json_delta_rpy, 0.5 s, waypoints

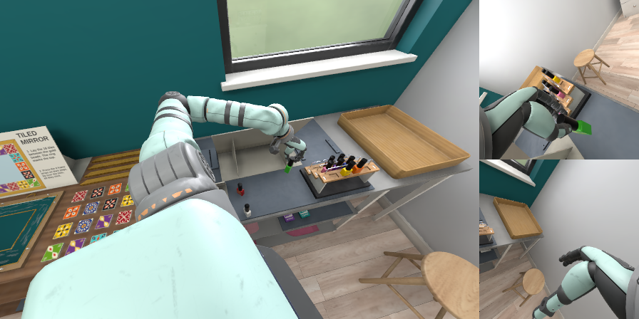R 494 -199 558, 0 0 -100, 100 0 0, 81, tips 13 -10 103, 18 89 104, 3 90 105. L 408 316 210, -1 3 -100, -87 48 2, 12, tips 11 -25 104, 19 -49 106, 3 -49 106. Base. Head 60 48. Camera 63 69 675, 29 58 -76, 86 -50 -5

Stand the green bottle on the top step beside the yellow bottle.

{"right": {"position": {"x": 0.5, "y": -0.6, "z": -0.4}, "rotation": {"roll": 0.1, "pitch": 0.3, "yaw": 0.0}}, "left": {"position": {"x": 93.7, "y": -77.6, "z": 30.0}, "rotation": {"roll": -0.7, "pitch": -0.3, "yaw": -34.9}, "grip": 0.00, "thumb": {"thumb_x": 1.8, "thumb_y": -9.9, "thumb_z": -2.7}, "index": {"index_x": -0.7, "index_y": 7.0, "index_z": -2.1}, "middle": {"middle_x": 0.4, "middle_y": 0.9, "middle_z": -1.4}}, "base": {"forward": -0.6, "left": 0.1, "turn_left": 0.0}, "head": {"pan": -0.1, "tilt": 0.0}}
